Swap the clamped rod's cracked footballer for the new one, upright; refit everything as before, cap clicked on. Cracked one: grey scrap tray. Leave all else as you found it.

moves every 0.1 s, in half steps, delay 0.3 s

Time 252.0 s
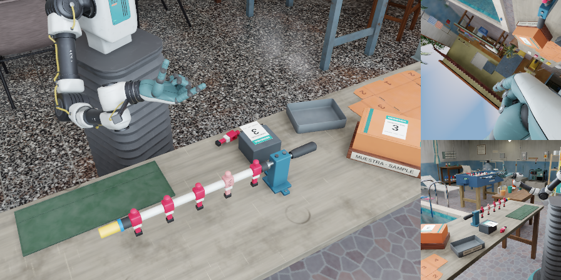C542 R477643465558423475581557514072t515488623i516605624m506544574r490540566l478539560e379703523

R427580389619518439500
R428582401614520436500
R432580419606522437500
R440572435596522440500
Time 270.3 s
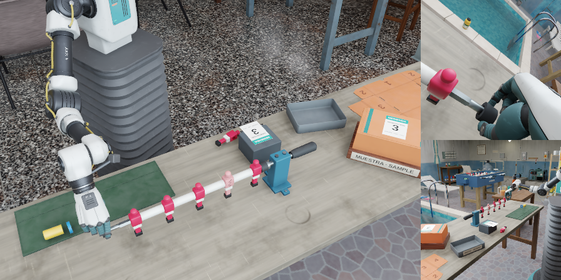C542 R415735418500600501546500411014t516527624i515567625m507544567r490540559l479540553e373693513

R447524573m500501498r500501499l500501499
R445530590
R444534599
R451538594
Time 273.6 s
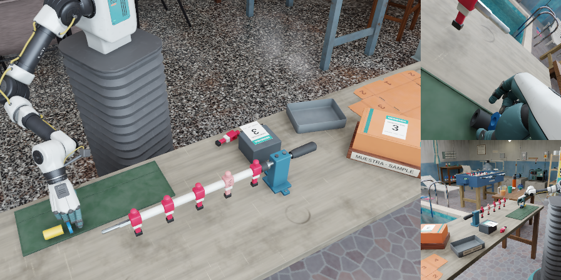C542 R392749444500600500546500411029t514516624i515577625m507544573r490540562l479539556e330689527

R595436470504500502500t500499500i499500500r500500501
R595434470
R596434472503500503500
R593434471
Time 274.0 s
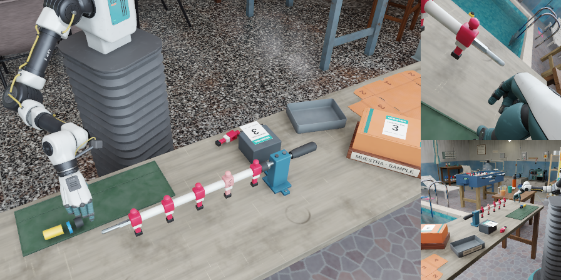C542 R407737439499600502546502411022t515521624i515573625m507544574r490540565l478539559e350697522

R593438471501500502500
R585458473501500502500
R573486478501500502500
R545524488t500505499i501495499r500500499
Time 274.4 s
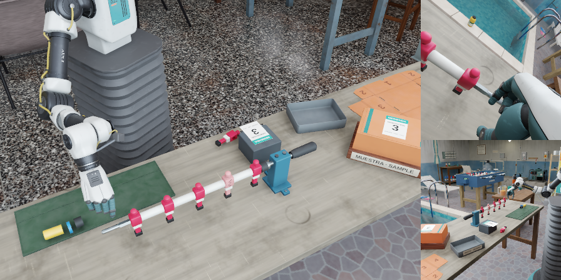C542 R426725433498600504546505411024t515520624i515574625m507543574r490540566l479539559e378697517

R519548497500500500500t500505500i500495500r499500500
R500550503
R497534503t500503501i500497501
R500516503t500503500i500496500
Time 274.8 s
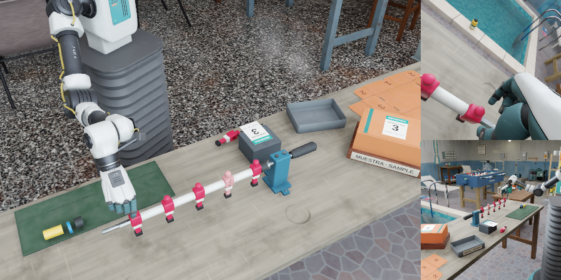C542 R439725429497600506546507411021t515522624i515572625m507543574r490540566l479539559e391694517

R501504504t500504500i500495500r501500500
Rt500505500i500494500
R500498503i500499500
Rt500504499i501494499
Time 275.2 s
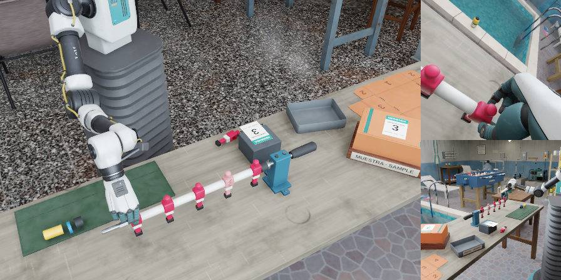C542 R439731429497600506546507411015t515526624i515568626m507543574r489540566l478539559e391695518

Rt501509497i502489497m500500497r500500497l500501498
Rt501514495i502485495l501500497
R487496497t501513496m500500497l501501497
R470496489t501515496i502485495m500500497r500500497l501501498
R444494477m500500497l501500498
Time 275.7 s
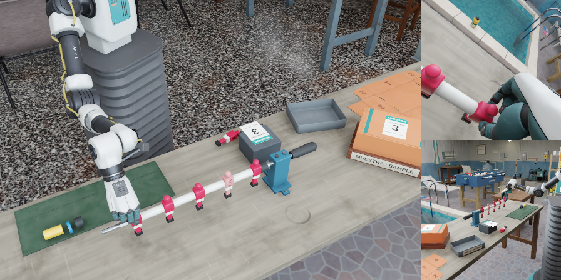C542 R439732429497600506546507411011t515528624i515565626m507544572r490540564l479540558e391695518

R424496465i502485496m500500497r500500497l500500498
R406494456m500500497r500500497l500500498
R400494453
R403494459m500500497r499501497l500501498
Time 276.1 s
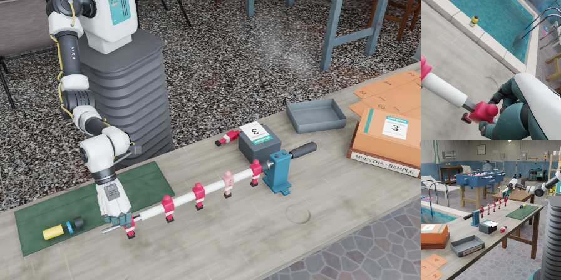C542 R430732425497600506546507411011t515528624i515565625m507544568r491540561l479540555e385694515

R412494470
R426492496
R444488536t501514496m500501498r500501499l500501498
R468484571
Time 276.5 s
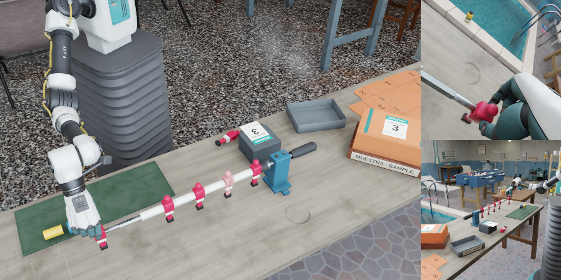C542 R410732416497600506546507411011t515528624i515565625m507544565r490541558l479541552e374688510

R491486589
R522488591r500501499
R552492590
R573494585
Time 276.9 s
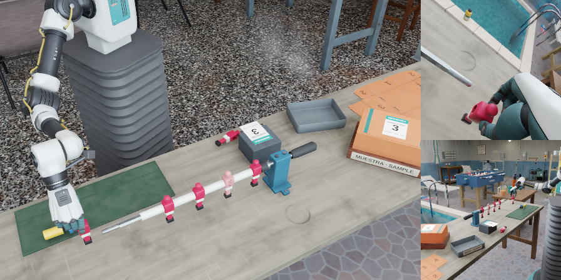C542 R403730426497600505546506411012t515528624i515565625m507545563r490542557l478542551e355691515

R584496581
R587496581
R588496580
R588496583
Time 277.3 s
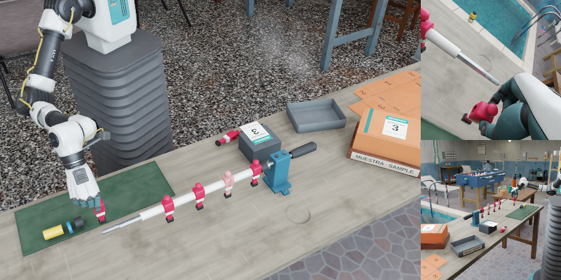C542 R415729443497600505546506411012t515528624i515565625m507545563r490542556l478542551e354698522

R588496583
R587496581
R587496581
R580504577
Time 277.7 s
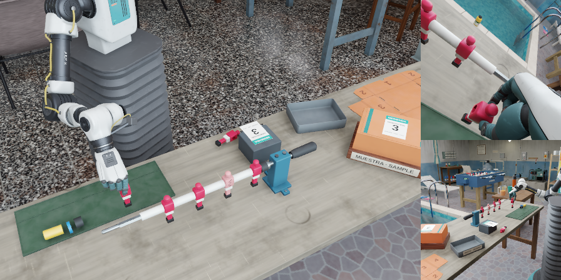C542 R432729459497600506546506411012t515528624i515565625m507545563r490542556l478542551e371710532

R568514566
R551532548
R532544528
R514546514
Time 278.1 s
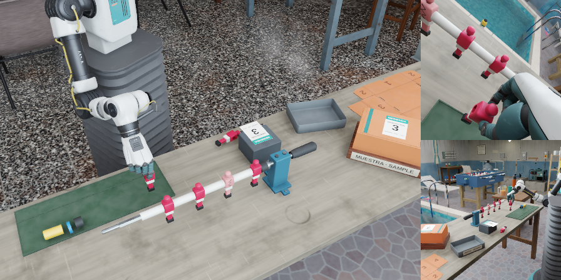C542 R447730474497600506546506411012t515528624i515565625m507545563r490542556l478542551e391715547

R505538506
R500522503
hold
hold
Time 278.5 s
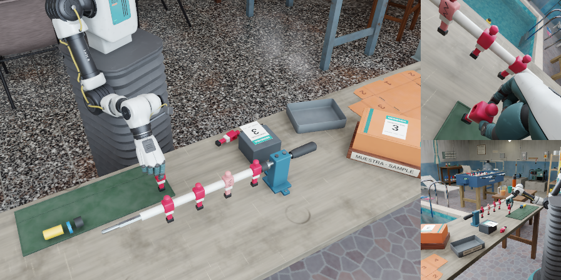C542 R452739477497600506546507411012t515528624i515565625m507545563r490542556l478542551e394717553

hold
R501498502t501511498i502488497
R501500502t500504499i500496499
Rt500499500i500501500
R500498503t500497500i500503500
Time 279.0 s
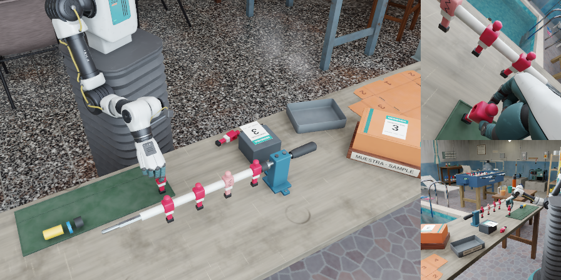C542 R452740477497600506546507411012t515528624i515565625m507545563r490542556l478542551e394717554

Rt500495500i500505500
R500492503t500491500i500509500m500499505r500500503l500498504
R498474501496500498500t500494500i500507500m500498507r500499504l500499503
R497452500495500497500i500504500m499499509r500500505l501498506
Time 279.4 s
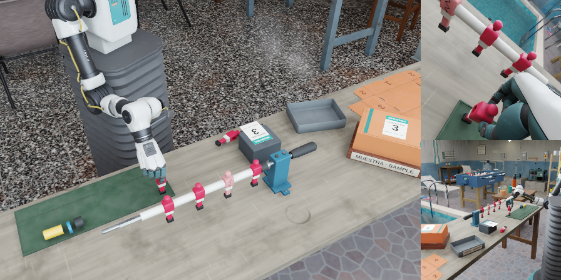C542 R452741477497600506546507411016t515525624i515568626m507545563r490542556l478542551e394717554

R495436491492500496500m499500506r500500504l500499503
R496432477492500496500t500501500i500498500m499501504r500500504l500500502
R497442450l500500502
R498458423
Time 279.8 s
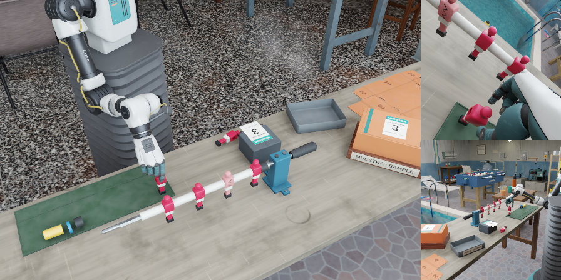C542 R451734476499600503546503411025t515519624i515575626m506543572r490542561l479540556e394717552

R499468402t500501500m500500501r500500502
R499472393r500499501l500500502
R499470393r500499501
R499474396r500499501
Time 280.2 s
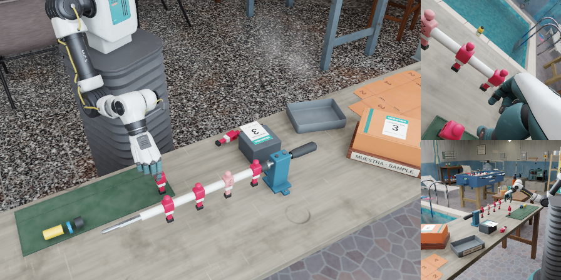C542 R451725462500600501546501411023t515520624i515574626m506543573r490542564l478540558e394711539

R501494411l501500501
R502522431t500503500i500496500
R501546460t500504499i500494499l501500500
R501556486t500504500i500494500
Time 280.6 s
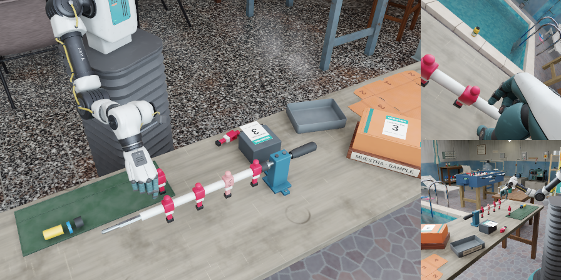C542 R451721442500600501546501411023t515521624i515574626m506543574r490540566l478539559e397700525

R500552503t500504500i500494500
R500536506
R500518503t500503500i500494500
Rt500503500i501494500
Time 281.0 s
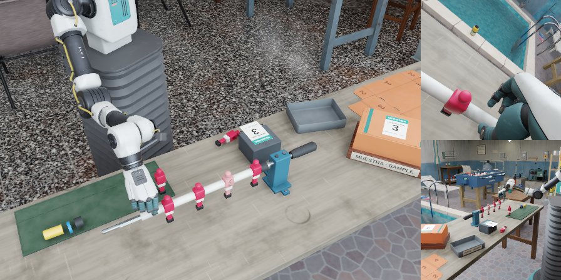C542 R451732436500600501546501411016t515525624i515568626m506543574r490540566l479539560e398699524

Rt500503500i501494500
Rt500504500i500499499
R500496506t500503499i500494498
Rt500508498i501489497m500500498r500500498l500500498
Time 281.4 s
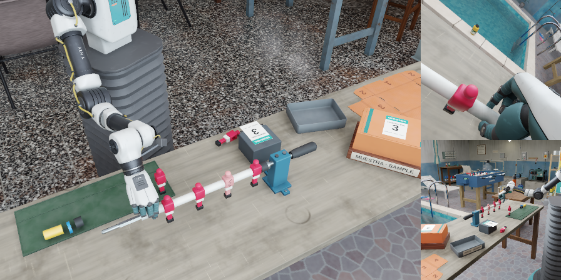C542 R451734436500600501546501411011t515527624i516563626m506543574r490540566l479539560e398699524

Rt501513496i502483495m500500497r500500497
R489496499m500500497l500500497
R470496489t501513496i503483494m500500497r500500497
R444496477m500500497r500500497l501500498
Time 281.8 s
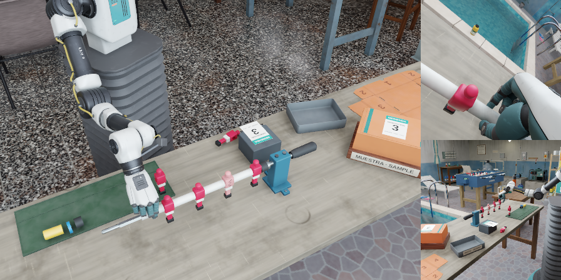C542 R451734436500600500546500411009t515529624i515562626m506544572r490540564l479540558e398700524

R421496465m500500497l501501498
R406496456t501512497m500500497r500500497l501501498
R400494453
R399494454m500500497r500501497l500500498
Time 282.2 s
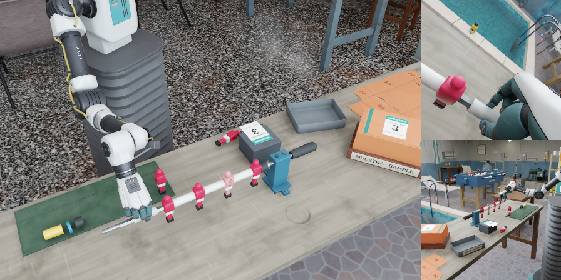C542 R442735431500600500546501411009t515530624i516562626m506544569r490540561l479540555e391699521

R398494453
R398496453t501513497m500500497l500500498
R398494453i502484495m500500497r499501498
R411496468
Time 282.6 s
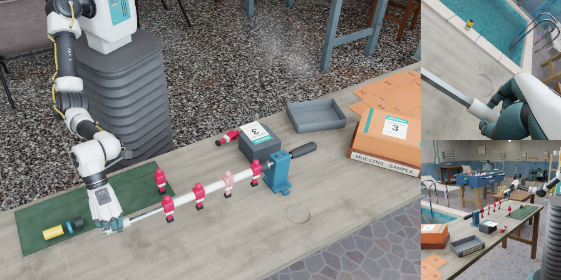C542 R423734421500600501546501411009t516529624i516562626m506544566r491541558l479540553e378695515

R421496490m500501499r499501499l500501499
R440502525
R455502559
R477508582
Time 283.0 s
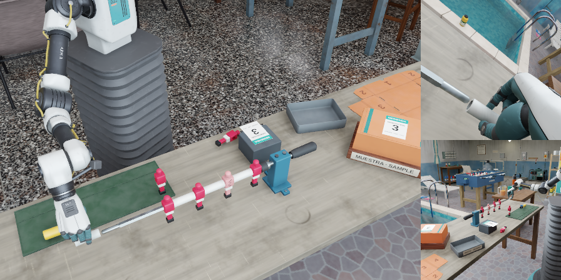C542 R405735414500600501546501411010t516528624i515561626m506544563r490542556l479541552e368690511

R495508590
R513510593
R528514602
R537516607
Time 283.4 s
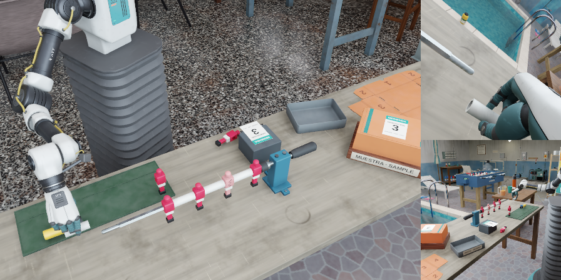C542 R399736427500600500546500411010t515528624i515561626m506545563r490542556l478541551e347692519

R541518612t501515495i503486495r500501499
R540516610
R540516610
R540516610
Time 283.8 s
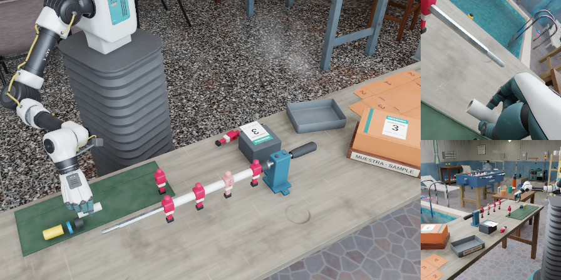C542 R405740448500600500546500411010t516528624i515561626m506545563r490542556l478541551e337695528

R540518610
R538524601
R531536586
R521546566
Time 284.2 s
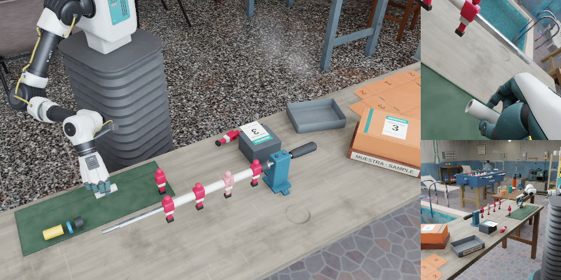C542 R412744469500600500546500411010t515528624i517561626m506545563r490543556l478541551e339706541

R509552539
R503548519
R501538507
R500522503
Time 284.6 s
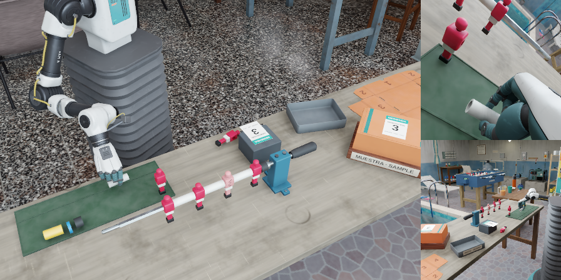C542 R417752483500600500546500411010t515528624i517561626m506545563r490543556l478541551e346715558

R501510502
Rt502514496
hold
hold
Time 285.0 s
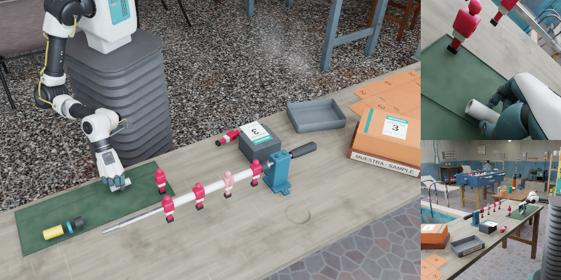C542 R416758484500600500546500411010t515528624i517561626m506545563r490543556l478541551e347716560

Rt501507499i500493498
R503500500t499500500i500500501
Rt500498500i500502500
R501500502t500496500i500504500
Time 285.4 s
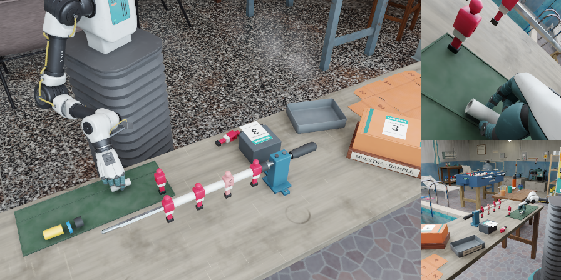C542 R416758484500600500546500411010t516528624i517561626m506545563r490543556l478541551e347716561

Rt500491500i500511499m500500502r500499502l500499502
R501492502t500499500i499504499m500501503l501498502
R502474499t500494500i499508499m500500506r500498506l500498505
R502456496t500498500m500500506r500499504l500499504
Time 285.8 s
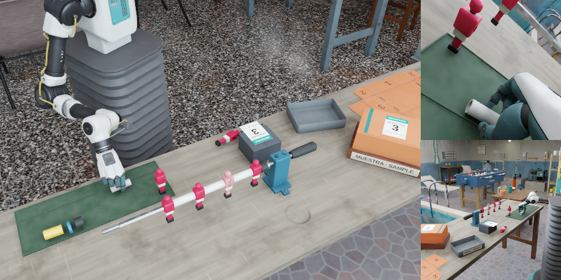C542 R416759484500600500546500411017t515524624i516566626m506545563r490543556l478541551e347717561

R506440485m500499505
R510436468m500499505r500500502l501500502
R516434445m500499504r500500502
R521436425r500500502l501500502
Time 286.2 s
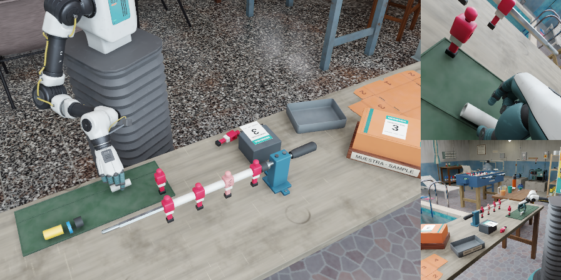C542 R417752483500600500546500411025t515519624i515574625m506545570r490541561l478539556e346715557

R522436414r500500502l500500502
R525434411r500500502
R530436415r500500502
R541438421
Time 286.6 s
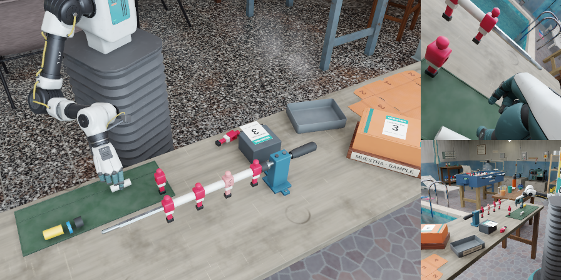C542 R420739469500600501546501411025t515519624i515574625m506544574r490541563l479539558e350711542

R558444433501500502500r500499501
R576452447
R592458457501500502500
R600462466503500503500
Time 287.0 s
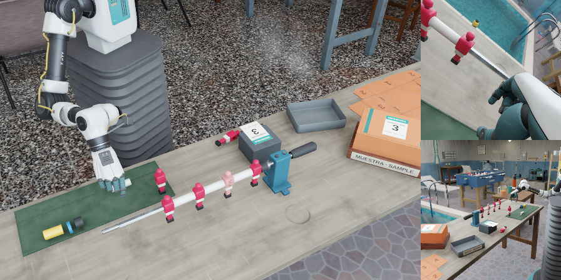C542 R428728453500600501546501411025t515519624i515574625m506544574r490541565l478539559e365707529

R603462471504500502500
R600468473504500502500
R586490478501500502500
R570518483501500502500t500503500i500497500
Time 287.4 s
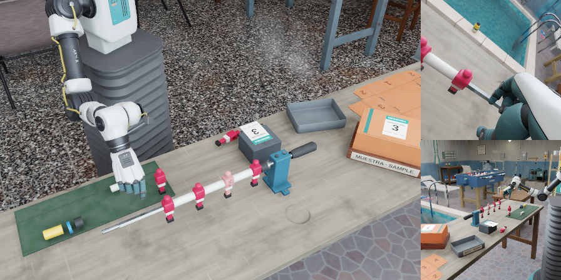C542 R447721445498600504546505411025t515519624i515574625m506544574r490540566l478539559e394702525

R540544492t500504500
R516554497t500504500
R498550501t500504500i500497500
R497534503t500504500i500497500
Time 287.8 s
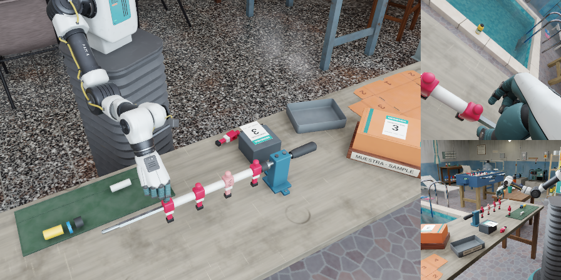C542 R462723441497600507546507412022t515521624i515572625m506544574r490540566l478539559e409694524

R498516504i500497500
Rt500503500i500497500
R501500504t500503500i500497500
Rt500504500i500497500
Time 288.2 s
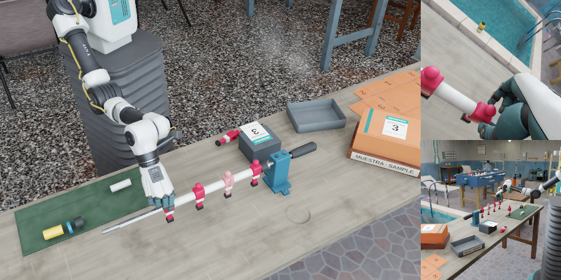C542 R461731441497600506546507411016t515526624i516570625m506544574r490540566l478539559e408696525

Rt500501500i500496500
Rt500502500i500499500
Rt500507498i500494498m500500498r500501499l501500499
Rt501513497i501489497m500500497r500500497l501500497
Rt501514496i501488496m500500497
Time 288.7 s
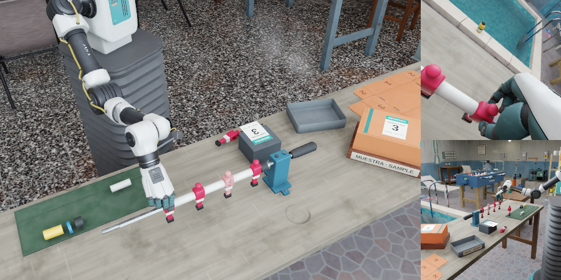C542 R462732441497600506546507411013t515528624i516567625m506544574r490540565l479539559e408696526

R498496504i502487497m500500497r500500497
Rt501514496m500500497r500500497l501500498
Rm500500497l501501498
Rm500500497r500500497l500500498
Rt501513497m500500497r500500497l500500498
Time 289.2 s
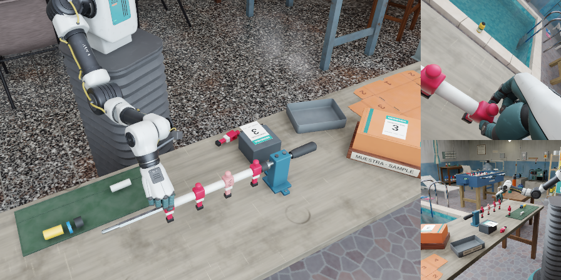C542 R461732441497600506546507411011t515529624i516566625m506544570r490540562l479539556e408696526

hold
R487496497m500500497r500501498l500501498
R468496487
R441496474
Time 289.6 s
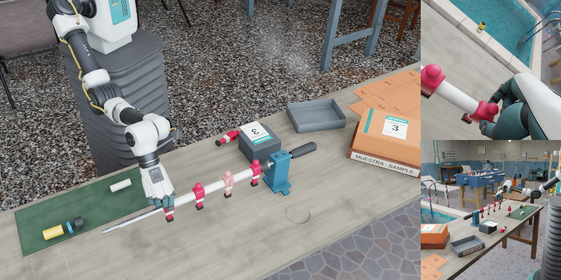C542 R461732441497600506546507411011t515530624i516566625m506544566r490540559l479540553e408696526

R419496463m500501498r499501499l500501499
R405496455
R399496451
R396494451r500501499l500501499
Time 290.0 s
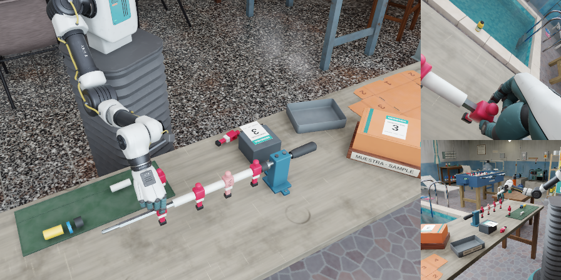C542 R452732436497600506546507411011t515530624i516567625m507544564r490541557l479541552e401697522

R396494451
R396494451
R396496451
R402494454
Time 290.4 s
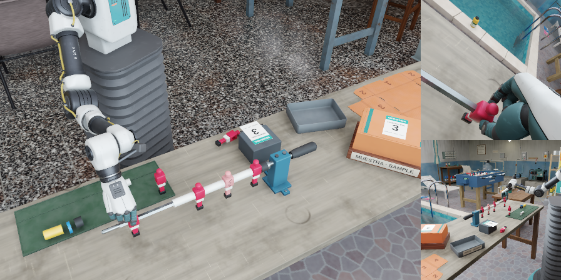C542 R432732426497600506546507411011t515530624i516567625m506545563r490542556l478542551e386694516

R407494461
R420492486
R435490526
R460486565
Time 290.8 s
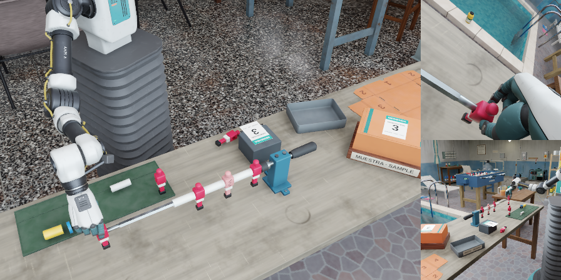C542 R412732416497600506546507411011t515530624i516567625m506545563r490542556l478542551e375689510

R482484588
R513488596
R543492595
R566494591
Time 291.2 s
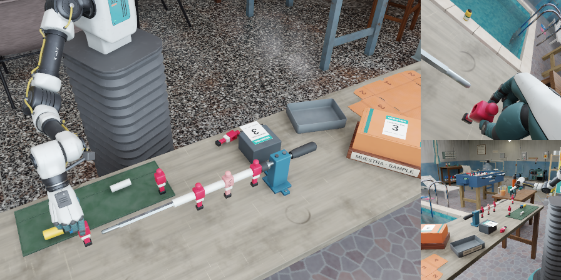C542 R403730425497600505546506411011t515530624i516567625m506545563r490542556l478542551e355691515

R579496588
R585496588
R587496589
R585494588
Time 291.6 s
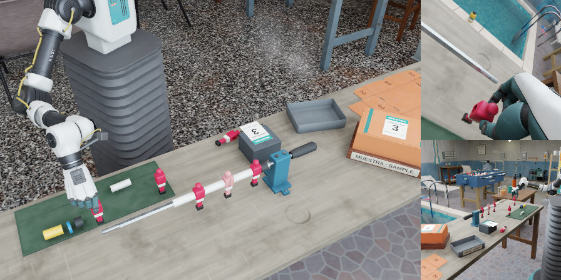C542 R413729443497600505546506411011t515530624i516567625m506545563r490542556l478542551e352697522

R585496588
R578502583
R572512573
R553528554
